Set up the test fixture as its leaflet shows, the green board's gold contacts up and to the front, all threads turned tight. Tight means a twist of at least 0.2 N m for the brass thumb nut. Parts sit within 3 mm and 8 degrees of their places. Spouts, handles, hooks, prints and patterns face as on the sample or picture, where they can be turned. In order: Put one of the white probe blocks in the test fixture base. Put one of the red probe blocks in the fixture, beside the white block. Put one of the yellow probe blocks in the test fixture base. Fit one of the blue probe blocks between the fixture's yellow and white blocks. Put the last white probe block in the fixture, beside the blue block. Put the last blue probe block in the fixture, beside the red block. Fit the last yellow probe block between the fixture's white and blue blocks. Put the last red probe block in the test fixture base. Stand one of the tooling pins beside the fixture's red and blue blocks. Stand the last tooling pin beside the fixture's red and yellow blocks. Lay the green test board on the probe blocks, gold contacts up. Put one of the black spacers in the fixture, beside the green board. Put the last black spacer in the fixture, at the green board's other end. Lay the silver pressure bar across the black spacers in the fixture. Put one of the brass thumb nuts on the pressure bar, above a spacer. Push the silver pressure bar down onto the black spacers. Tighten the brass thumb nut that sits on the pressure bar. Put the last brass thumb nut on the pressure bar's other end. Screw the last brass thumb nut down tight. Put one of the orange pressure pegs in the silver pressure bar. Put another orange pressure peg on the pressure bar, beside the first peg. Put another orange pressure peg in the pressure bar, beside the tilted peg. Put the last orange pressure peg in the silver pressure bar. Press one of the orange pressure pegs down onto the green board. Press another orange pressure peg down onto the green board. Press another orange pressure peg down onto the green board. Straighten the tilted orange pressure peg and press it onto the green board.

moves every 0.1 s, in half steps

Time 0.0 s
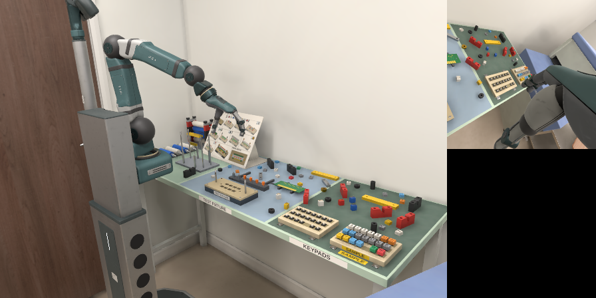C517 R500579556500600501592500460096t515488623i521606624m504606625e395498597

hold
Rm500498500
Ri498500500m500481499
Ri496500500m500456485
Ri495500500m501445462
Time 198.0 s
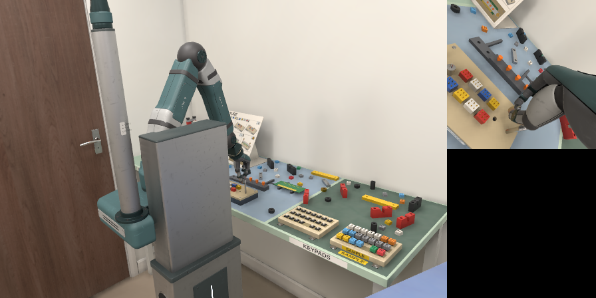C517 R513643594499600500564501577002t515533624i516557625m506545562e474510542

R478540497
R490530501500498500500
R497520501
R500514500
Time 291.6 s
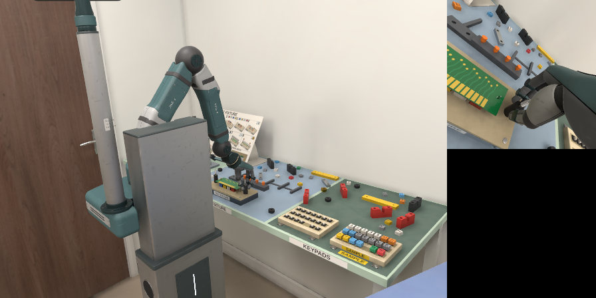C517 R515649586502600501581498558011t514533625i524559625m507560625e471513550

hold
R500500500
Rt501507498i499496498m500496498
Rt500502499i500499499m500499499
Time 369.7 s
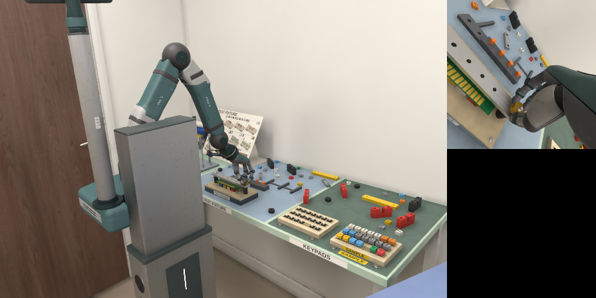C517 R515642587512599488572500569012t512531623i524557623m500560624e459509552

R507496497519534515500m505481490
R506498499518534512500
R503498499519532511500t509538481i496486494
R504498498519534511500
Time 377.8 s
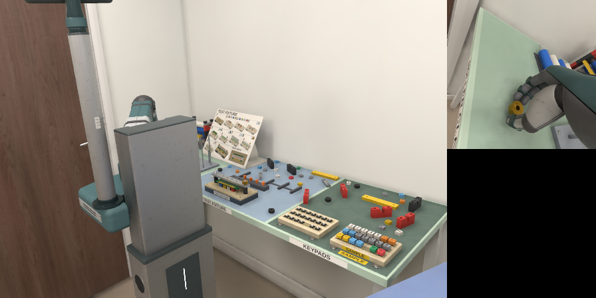C517 R396661712500600501488500599027t515525625i524567626m506569625e411560610

Rt500504500i500494500m500496501
Rt500505500i500494500m500496501
Rt500500499i500499500m500495500
Rm500494499
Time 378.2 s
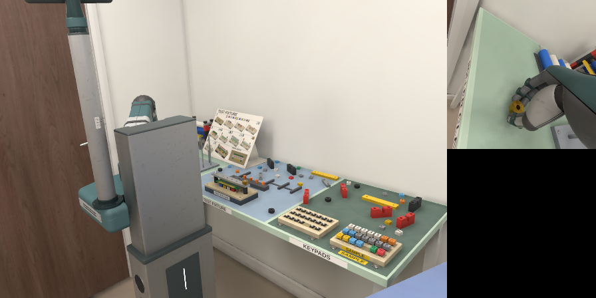C517 R396661712500600501488499599020t515528625i524562626m506564626e411560610

R498500499m500494499
Rt500506499i499495499m500499499
R500496500t500511498i499493498m500499499
R500484500t500508499i499495499m500500499
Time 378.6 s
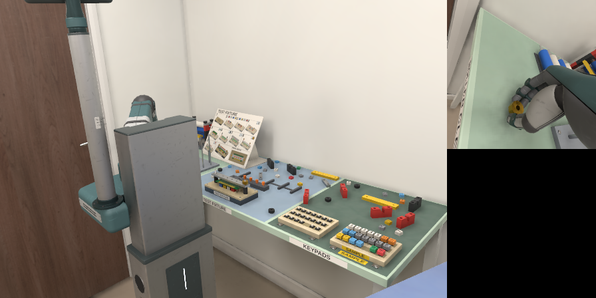C517 R396661711500600500488500599019t515527624i524561626m506562625e411559610

R502468497t501507499m500498499
R517450482500502500500t502508499m500497499
R534440467498504499500i499495498
R548436453498506499500t501509498i499494498m500496499
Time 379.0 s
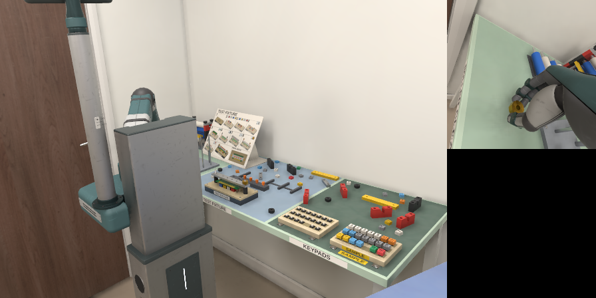C517 R398653709500600501489499599018t515528624i524561626m506563625e413549607

R556438441500508500500t501510497m500496498
R561442437500510500500t501511497i499493498m500495498
R563444434497510501500
R565448435497512501500
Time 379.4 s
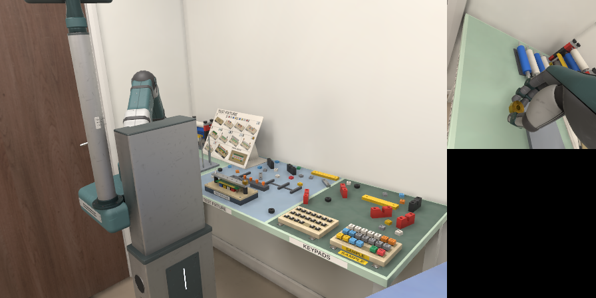C517 R410641697500600501495499600018t515529624i524561626m507562625e418531597

R566450433500512500500t502511497
R570460431498512499500
R574472429498514499500
R576486426498514499500
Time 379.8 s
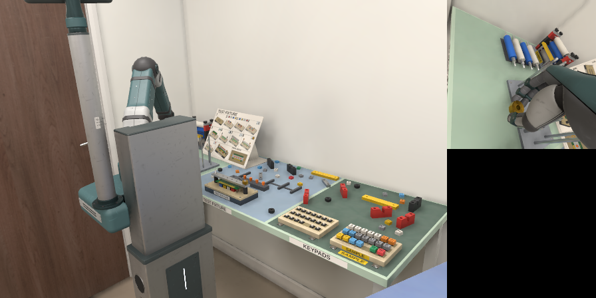C517 R426631681500600501505499600018t515529624i524561626m507562625e424519586

R577494424498516499500
R577498424498516499500
R576500426498518499500
R578500427498518499500
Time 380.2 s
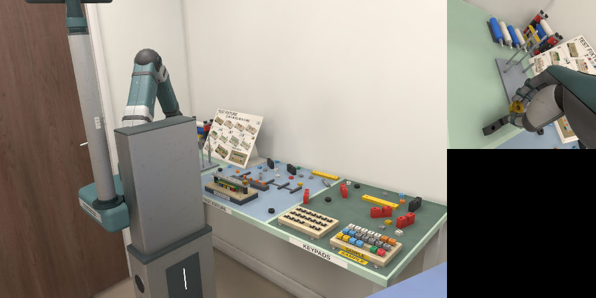C517 R441630665500600501517499599018t515529624i524561626m507562625e429512577

R579500425498520499500
R578500422500520500500
R577500424500522500500
R579500425498522499500
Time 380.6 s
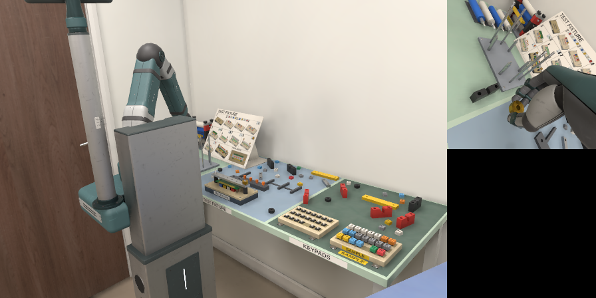C517 R457630649500600501532499595018t515529624i524561626m507562625e434508569

R579500425498522499500
R580500423498522499500
R578500422498524499500
R573502426498524499500
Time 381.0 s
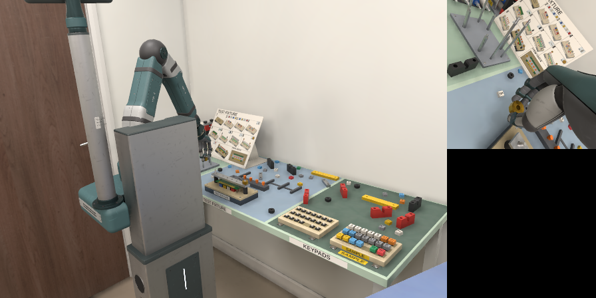C517 R473630633500600500547500588018t515529624i524561626m507562625e439505561

R566504436500522500500
R549512456498514499500
R528518476498508499500
R514514490
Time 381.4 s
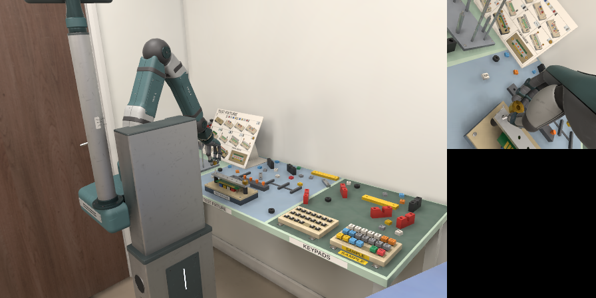C517 R482632623500600500557500582018t515529624i524561626m507562625e442505559

R506504494
hold
hold
R500504500502504501500
